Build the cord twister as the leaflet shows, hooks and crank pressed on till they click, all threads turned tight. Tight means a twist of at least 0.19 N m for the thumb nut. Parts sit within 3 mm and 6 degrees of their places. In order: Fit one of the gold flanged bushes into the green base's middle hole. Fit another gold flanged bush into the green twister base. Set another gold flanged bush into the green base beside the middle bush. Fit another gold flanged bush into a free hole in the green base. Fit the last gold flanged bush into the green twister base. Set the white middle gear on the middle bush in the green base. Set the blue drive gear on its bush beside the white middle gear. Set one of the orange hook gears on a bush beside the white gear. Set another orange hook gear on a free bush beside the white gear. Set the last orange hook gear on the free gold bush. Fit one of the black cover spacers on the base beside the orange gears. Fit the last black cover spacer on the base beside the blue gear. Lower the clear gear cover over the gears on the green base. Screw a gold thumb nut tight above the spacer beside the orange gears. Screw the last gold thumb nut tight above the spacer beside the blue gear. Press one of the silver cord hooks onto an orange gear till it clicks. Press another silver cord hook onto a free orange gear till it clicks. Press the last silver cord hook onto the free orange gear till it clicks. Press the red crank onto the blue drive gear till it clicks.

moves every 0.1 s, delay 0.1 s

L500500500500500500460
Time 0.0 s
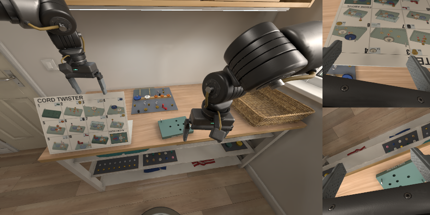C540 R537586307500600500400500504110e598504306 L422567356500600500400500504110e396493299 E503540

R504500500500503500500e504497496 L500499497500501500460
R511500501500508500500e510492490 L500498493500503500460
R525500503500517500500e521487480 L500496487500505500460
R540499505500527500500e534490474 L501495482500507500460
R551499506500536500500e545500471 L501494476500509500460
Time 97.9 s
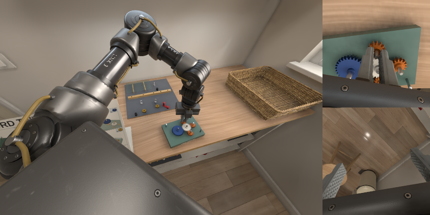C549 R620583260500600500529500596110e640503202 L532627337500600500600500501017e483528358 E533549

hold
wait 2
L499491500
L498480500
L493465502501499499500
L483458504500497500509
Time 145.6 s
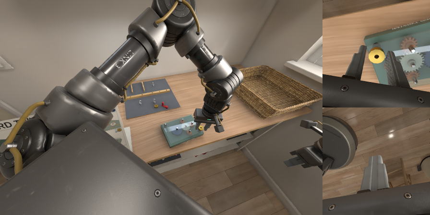C549 R619611279500600500598499518000e642517227 L552624323500600500400500492033e505516340 E533549

L499500500500439500500e496510508
L500500500500439500500
L500500500500439500500
L500500500500439500500
L500500500500439500500e498510506
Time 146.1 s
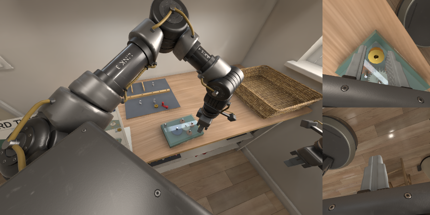C549 R619611279500600501598499518000e642517227 L552624323500600499460500408033e503522344 E533549

L500500500501439500500
L500500499501439500500
L500500499500439500500
L499500500500439500500
L499500501500438500500e499511504
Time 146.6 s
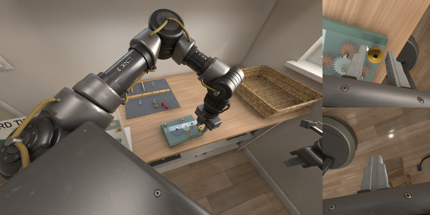C549 R619611279500600501598499518000e642517227 L552624323500600500553500415033e502527347 E533549

L500500500500439500500
L500499500500440500500e500508502
L500500500500439500500e501499499
L500500500500438500500
L500500500500439500500e501499499
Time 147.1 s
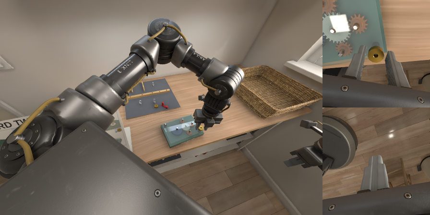C549 R619611279500600500598499518000e642517227 L552624323500600500599500517033e502531348 E533549

L499500500500439500500e500497499
L500499500500439500500
L500500499500438500500e501498499
L500500500500438500500
L500499500500440500500e500503501
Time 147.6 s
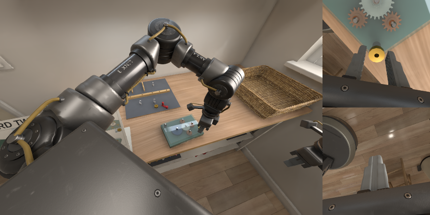C549 R619611279500600500598499518000e642517227 L552624323500600500531500595033e502531348 E533549

L499500500500444500500e499505502
L500500501500455500500e500497499
L500500500500469500500
L500499500500482500500
L500500499500492500480e499497500
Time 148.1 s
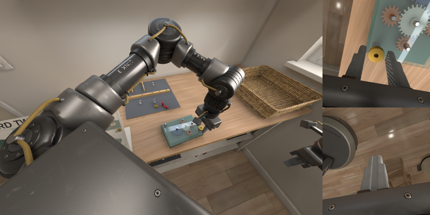C549 R619611279500600500598499518000e642517227 L552624323500600500458500591033e502531348 E533549

L500500500
hold
L499500500500500500500
hold
hold
L500500499499508500500
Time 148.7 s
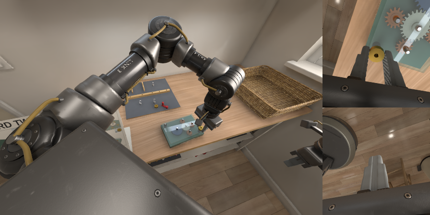C549 R619611279500600500598499518000e642517227 L552624323500600501451499587024e502530348 E533549

L500500499499527500500
L500500499500546500500
L500500499500558500500
L500500499500562500500e502486494
L500500500500563500500
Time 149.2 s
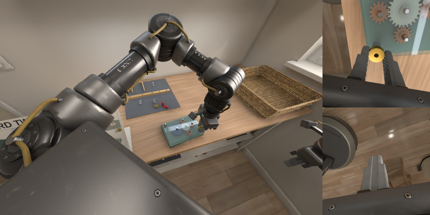C549 R619611279500600500598499518000e642517227 L552624323500600500504500600024e502528347 E533549

L500500500500564500500
L500500500500563500500
L500500500500564500500e503487492
L500500500500563500500
L500500501500563500500
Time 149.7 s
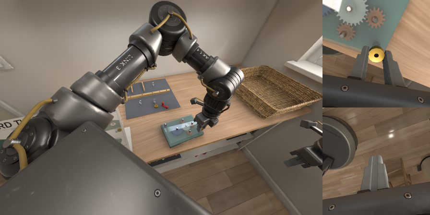C549 R619611279500600500598499518000e642517227 L552624323500600500596500529024e504520343 E533549

L500500501500564500500e504487491
L501500501500564500500
L501500501500563500500
L501500500500563500500
L501500500500564500500e503495494
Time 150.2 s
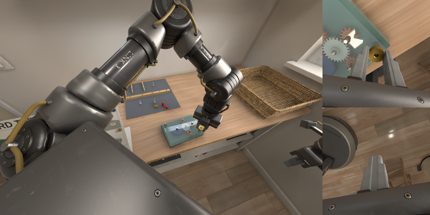C549 R619611279501600501598499518000e642517227 L552624323500600499568500427024e506515339 E533549

L501500500500564500500
L501500500500563500500e501499499
L502500500500563499500
L502500500500563499500e500502501
L502500499500563500500
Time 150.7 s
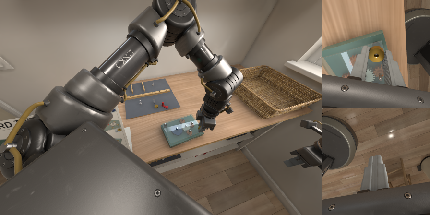C549 R619611279501600501598499518000e642517227 L552624323500600500474500403024e506514338 E533549

L501500499500564500500e499503503
L501500499500564499500
L501500499499564500500e499503503
L501500499499563500500
L501500499499564500500
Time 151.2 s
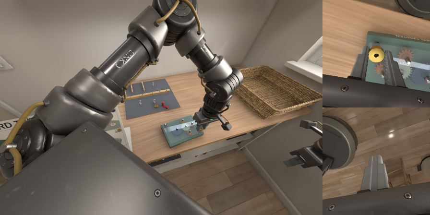C549 R619611279500600500598499518000e642517227 L552624323500600500400500493024e506514338 E533549

L501500499500554500500
L500500499500532500500
hold
L500500499
hold
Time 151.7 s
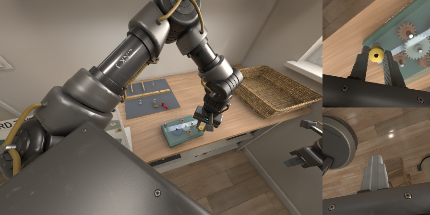C549 R619611279500600500598499518000e642517227 L552624323500600500414500552024e507512335 E533549

L500500499500500500510
L500500499500500500509
hold
hold
L500500500500498500500
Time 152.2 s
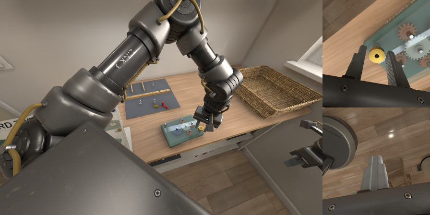C549 R619611279500600501598499518000e642517227 L552624323500600500414500552033e507512335 E533549

L499500500500484500500
L499500500500466500500
L500500500500452500500
L500500500500444500500
L500500500500440500500
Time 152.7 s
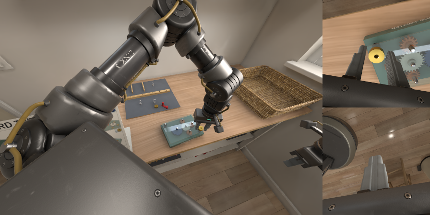C549 R619611279500600501598499518000e642517227 L552624323500600500400500494033e506515339 E533549

L500500500500439500500
L500500500500440500500
L500500500500440500500
L500500501501440500500e497509506
L500500500500440500500
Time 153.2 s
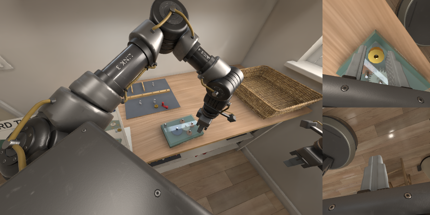C549 R619611279500600500598499518000e642517227 L552624323500600500458500409033e504522344 E533549

L500499499500441500500
L500499500500440500500
L499500500501440500500
L500500500500440500500e499510504
L500500499500440500500
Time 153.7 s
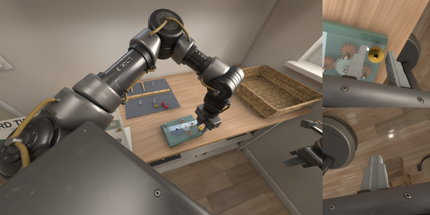C549 R619611279500600500598499518000e642517227 L552624323500600500558500418033e502527347 E533549

L500500500500440500500
L499500500500439500500
L500500501500440500500e500506502
L500500500500440500500e502497498
L500500500500440500500
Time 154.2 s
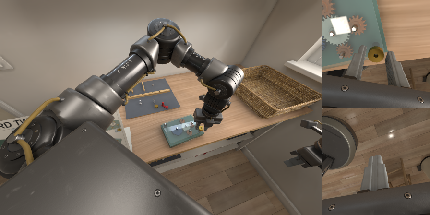C549 R619611279500600500598499518000e642517227 L552624323500600500599500511033e502531348 E533549

L500500499500440500500e501497498
L500500500500439500500
L500499500500440500500e500500500
L499500500500441500500e500499500
L499500500500450500500e501496498
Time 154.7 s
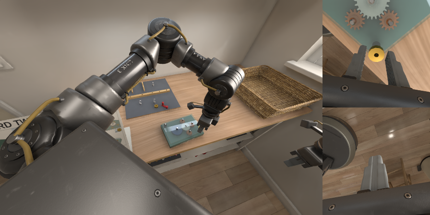C549 R619611279500600500598499518000e642517227 L552624323500600500539499592033e502531348 E533549

L500500500500464500500
L500500500500478500500
L500500500499488500480
L500500500499495500500
L500499500500498500500
